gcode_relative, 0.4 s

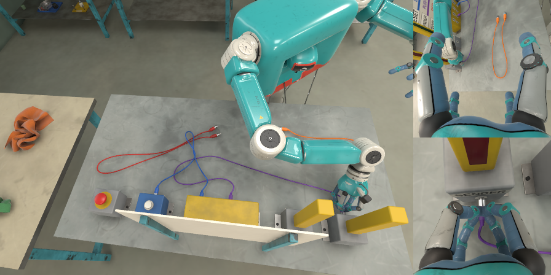R 612 -235 49, 45 -43 -78, -89 -14 -44, 5, tips 0 -5 117, 4 0 116, 0 14 121, -15 0 121. L 437 96 271, -14 -79 -59, -98 20 -3, 126, tips 0 73 123, 73 0 123, 0 -73 123, -73 0 123. Base. Camera 541 -659 860, -44 20 -87, 52 85 -7

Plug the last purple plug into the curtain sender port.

T1 G91 G1 X6.4 Y-5.8 Z1.0 A0.0 B0.0 C0.0 S0.0
T2 G91 G1 X-0.4 Y0.0 Z0.1
